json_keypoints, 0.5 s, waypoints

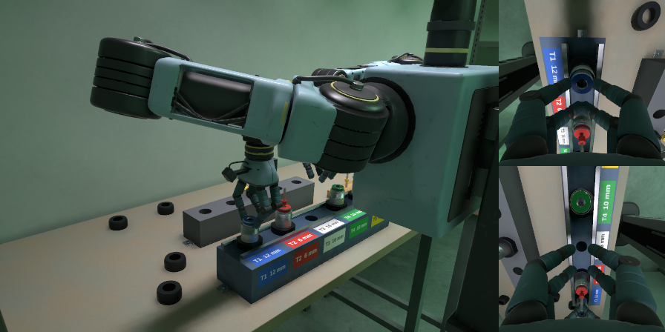R 332 -85 195, 0 0 -100, -100 0 0, 16, tips 18 -16 131, 19 16 131, -19 17 131, -19 -16 131. L 332 131 143, 0 0 -100, 100 0 0, 24, tips 19 20 129, 19 -20 130, -19 -4 126, -19 5 126. Base. Camera -194 631 490, 71 -64 -31, -66 -75 2
{"right": {"points": [332.7, -84.5, 314.9, 350.4, -84.5, 194.8, 314.2, -84.7, 194.9], "thumb": [18.4, -16.2, 131.0], "index": [18.6, 16.2, 131.0], "middle": [-18.6, 16.6, 130.9], "ring": [-18.6, -16.1, 130.6]}, "left": {"points": [332.2, 131.0, 263.3, 354.3, 131.3, 143.3, 310.6, 131.4, 143.2], "thumb": [19.1, 19.9, 129.2], "index": [18.6, -19.9, 130.4], "middle": [-18.6, -4.5, 125.7], "ring": [-18.6, 4.9, 125.7]}, "base": [0.0, 0.0, 0.000]}

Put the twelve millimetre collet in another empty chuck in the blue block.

{"right": {"points": [376.1, -92.8, 314.2, 404.8, -92.8, 194.1, 346.7, -93.1, 194.3], "thumb": [18.4, -27.2, 131.0], "index": [18.6, 27.2, 131.0], "middle": [-18.6, 27.5, 130.9], "ring": [-18.6, -27.1, 130.6]}, "left": {"points": [331.9, 131.4, 264.2, 357.5, 131.8, 144.3, 307.3, 131.8, 144.1], "thumb": [19.0, 24.5, 129.6], "index": [18.6, -23.9, 130.5], "middle": [-18.6, -8.7, 126.3], "ring": [-18.6, 9.2, 126.2]}}
